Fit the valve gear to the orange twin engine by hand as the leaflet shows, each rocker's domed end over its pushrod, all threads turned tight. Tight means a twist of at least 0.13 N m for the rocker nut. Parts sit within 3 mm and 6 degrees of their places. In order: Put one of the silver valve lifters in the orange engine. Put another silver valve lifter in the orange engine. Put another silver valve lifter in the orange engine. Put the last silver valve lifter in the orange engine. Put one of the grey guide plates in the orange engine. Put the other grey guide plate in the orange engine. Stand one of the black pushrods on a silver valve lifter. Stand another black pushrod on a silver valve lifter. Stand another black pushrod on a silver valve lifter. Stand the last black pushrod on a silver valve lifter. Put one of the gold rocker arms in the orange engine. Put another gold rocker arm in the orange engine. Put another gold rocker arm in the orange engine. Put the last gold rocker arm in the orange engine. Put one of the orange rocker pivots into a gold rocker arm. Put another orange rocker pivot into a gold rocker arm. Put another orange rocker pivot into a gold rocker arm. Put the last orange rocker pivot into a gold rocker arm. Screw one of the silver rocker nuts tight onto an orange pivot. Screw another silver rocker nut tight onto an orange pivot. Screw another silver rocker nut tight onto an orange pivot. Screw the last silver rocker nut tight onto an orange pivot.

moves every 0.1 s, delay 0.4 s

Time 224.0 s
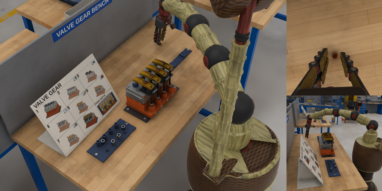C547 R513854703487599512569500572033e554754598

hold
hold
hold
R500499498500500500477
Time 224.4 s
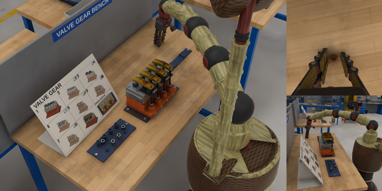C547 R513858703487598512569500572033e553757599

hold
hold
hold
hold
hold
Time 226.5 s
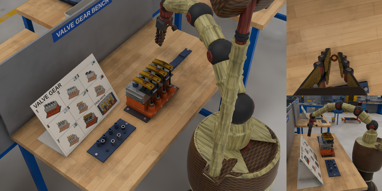C547 R514847690487598513569500572018e555734590

R500468449499497500500
R501469448499497499500
R500470448499497499500
R500471447498496499500
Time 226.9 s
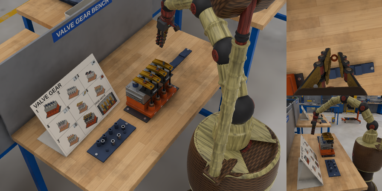C547 R515833668487598512566500575018e557713576

R500472448
R500473447499497500500
R499473447499497500500
R499473446499497500500
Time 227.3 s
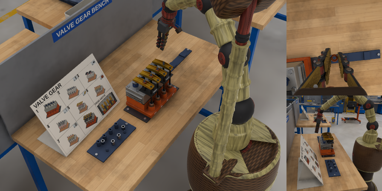C547 R515821648487598512563499578018e560697560

R499474447498497499500
R500476449
R500481455
R500487463
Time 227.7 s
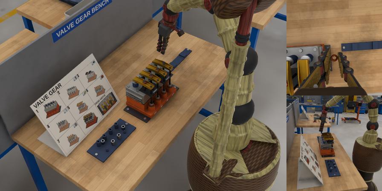C547 R516812630486598511560499580018e564686542

R500493474
R500497487
R500500495
hold
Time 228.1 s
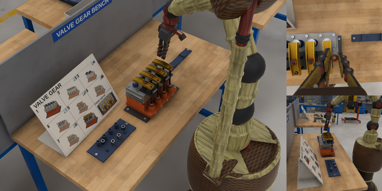C547 R516802607487599510558499581018e570678525

hold
hold
hold
hold
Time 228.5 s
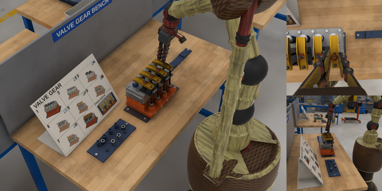C547 R516802602487599509558500581018e572677521

R501499501
hold
R502499501
hold
hold
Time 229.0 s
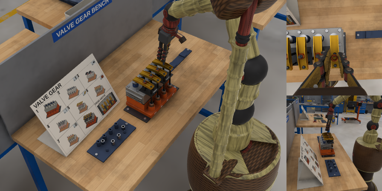C547 R516802602487599509558500581018e572676521

hold
R500499499
R500501499
R500503499500499500500
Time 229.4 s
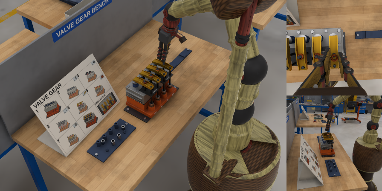C547 R516802603487599509558500581018e572677521

R500504499
R500503499
R501503499
R501504499
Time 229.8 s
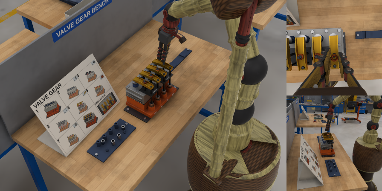C547 R516802603487599509558500581018e572677521

R501504499
R501504499
R501504499
R501504499
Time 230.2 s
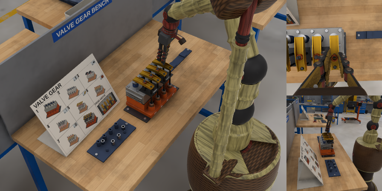C547 R516805603487599509557500582018e571677522

R501503499
R501502499
hold
hold
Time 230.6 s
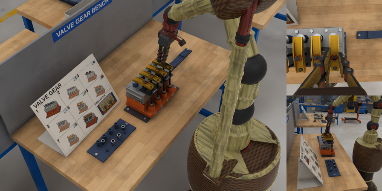C547 R515807603487599509557500582018e570678523

hold
R501499499500500500511
hold
hold
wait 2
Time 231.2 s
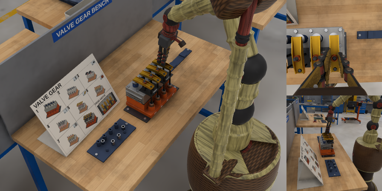C547 R515808603487599509557500582018e570678523

R501498500
hold
R501496500
R501493497
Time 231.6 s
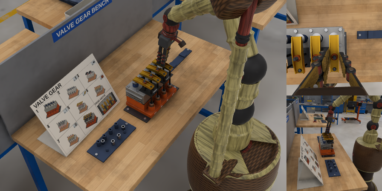C547 R516808602487599509557500582029e570678523

R501488493
R501484484500498500500
R502480471500493500500
R501478458499484500500
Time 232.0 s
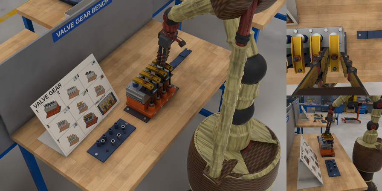C547 R516808603487599509557500582029e570678523

R497478449499471499500
R493482446499460497500
R489488447499452497500
R484494450499449497500
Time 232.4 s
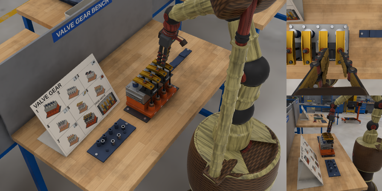C547 R516802595486599508552500585029e573676517

R480500453499449497500
R477506456500450497500
R474513460500450497500
R471519464501449498500
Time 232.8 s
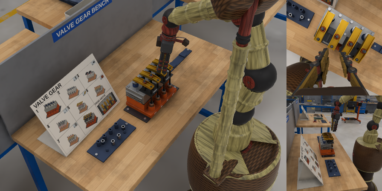C547 R513795574487599501499499600029e580673505

R469524470501449499500
R470529474501450499500
R471533477502450499500
R470535481502450500500
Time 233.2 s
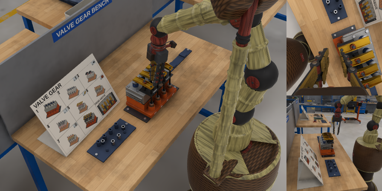C547 R505798558493600495443500582029e578673504

R471536483502450501500
R470538485502449502500
R469541486502449502500
R469544488502454502500
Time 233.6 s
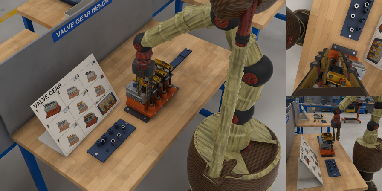C547 R492811546500600495402501518029e566676508

R468546490502465502500
R472542491501477502500
R478533493500488502500
R486522496500496502500
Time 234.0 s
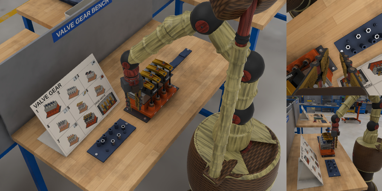C547 R481825540502600498409501458029e550683512

R493512498
R496505499
hold
hold
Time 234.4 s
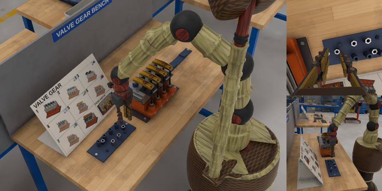C547 R469842537502600500430501428029e534693514

hold
hold
hold
R502504500500499500500
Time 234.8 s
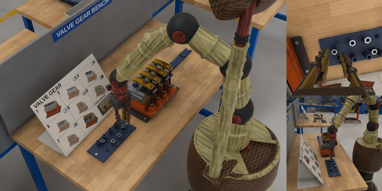C547 R467846536500600500430500428029e531695515

R502509500500498500500
R501514500
R500514500
R502514499
R502510499
R501504500
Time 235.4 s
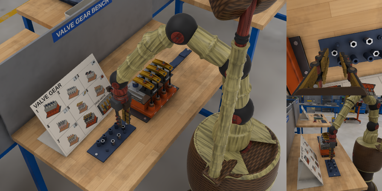C547 R467848536501600500431500427029e530696515

hold
hold
hold
R501499500500499500480
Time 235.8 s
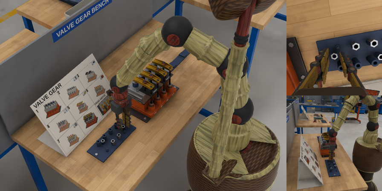C547 R467854536501600500432500427029e527699516

hold
hold
hold
hold
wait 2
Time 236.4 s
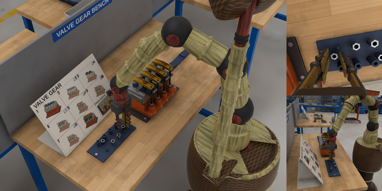C547 R467854536501600500432500426029e526700516

hold
hold
hold
R501497500
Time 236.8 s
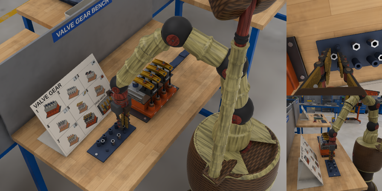C547 R467854536501600500432500426017e526700516

R501495500
R504489500
R508480501
R514469503500501501500
R520459505500503500500
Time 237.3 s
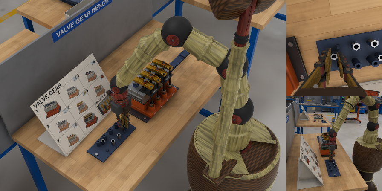C547 R467854536501600500432500426016e526700516

R526452507500505500500
R529448509500506499500
R531448511500508499500
R531448512500509499500
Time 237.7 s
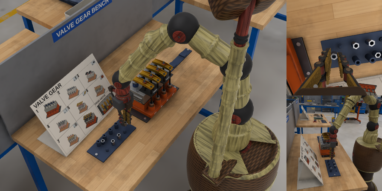C547 R470845537499600500432500427016e532695515

R532450514500510499500
R534451516500510499500
R536454520499511499500
R538457524500511499500
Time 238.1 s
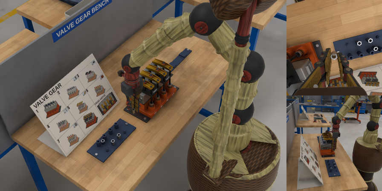C547 R480828540499600500426499432016e549684511

R539464531500510498500
R540474537500510498500
R538485544500510499500
R534493550500510499500
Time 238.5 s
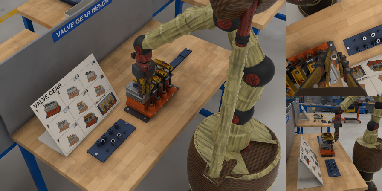C547 R493809546499600500418499443016e567676506

R529497554501510499500
R522500558501510499500
R516503558501508499500
R511504558501506499500
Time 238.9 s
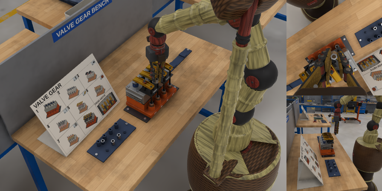C547 R507798561499600499410499456016e577673504

R507504552501504499500
R504504543
R502503529
R500501516
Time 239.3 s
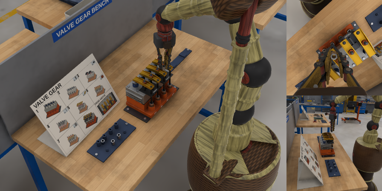C547 R516798586500600498405499468016e573675514

R500499507
hold
hold
hold
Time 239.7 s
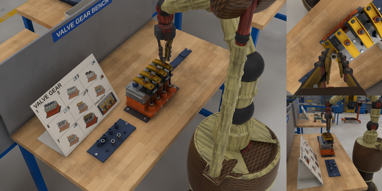C547 R517800601500600498404500471016e568678525

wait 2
R500500499501501500500
R500502499
R500504498502500500500
R500504498
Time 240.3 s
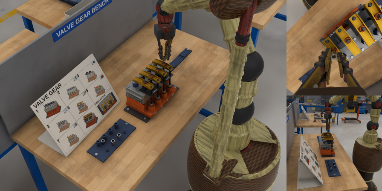C547 R517800602500600499404500471016e567679526

R500504499
R500503500
R501504500500501500500
R501503499
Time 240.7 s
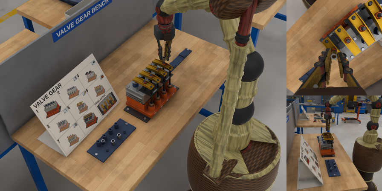C547 R516802602500600500404500471016e567679526

hold
R501498499
hold
hold
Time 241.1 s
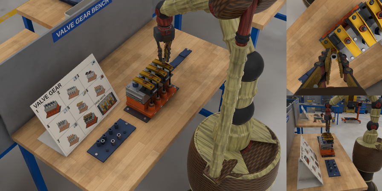C547 R516804602500600501404501472016e566679527

hold
hold
hold
R500498500500524501500
